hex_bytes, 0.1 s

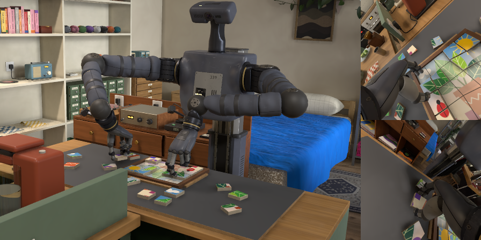R -221 501 1606, 0 100 0, 59 0 81, 38, tips 15 22 124, 23 75 125, 6 75 125, -10 40 64, -21 39 57. L 14 481 1421, 9 98 17, 58 -19 79, 59, tips 15 -10 124, 24 -84 125, 7 -84 125, -10 -41 61, -21 -40 56. Base. Camera 540, 1 22 98, 100 -3 0

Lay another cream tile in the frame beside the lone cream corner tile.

7978377BB7EE7EB7E6C368008008008008008008008008008008008008008008007D47157C583D7E9A0562E8008008008008008008008008008018028117FB80080E800800800
